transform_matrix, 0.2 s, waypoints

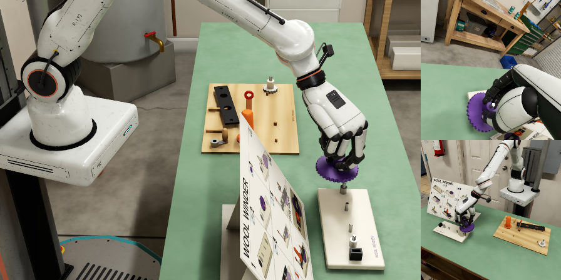R 752 74 112, -2 1 -100, 91 -42 -2, 11, tips 22 49 176, 34 82 178, 9 82 178, -14 61 80, -31 59 73. Base. Camera 879 -1083 981, -29 76 -58, 94 34 -2
matrix: 0.424 0.906 -0.017 0.752 0.906 -0.424 0.008 0.074 0.000 -0.018 -1.000 0.112; gripper: 0.011; thumb: 0.022 0.049 0.176; index: 0.034 0.082 0.178; middle: 0.009 0.082 0.178; ring: -0.014 0.061 0.080; little: -0.031 0.059 0.073
base: 0.000 0.000 0.000

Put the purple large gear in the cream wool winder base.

matrix: 0.475 0.880 -0.008 0.780 0.880 -0.475 0.000 0.033 -0.004 -0.007 -1.000 0.101; gripper: 0.000; thumb: 0.023 0.059 0.173; index: 0.033 0.076 0.176; middle: 0.009 0.079 0.177; ring: -0.014 0.062 0.079; little: -0.030 0.059 0.073
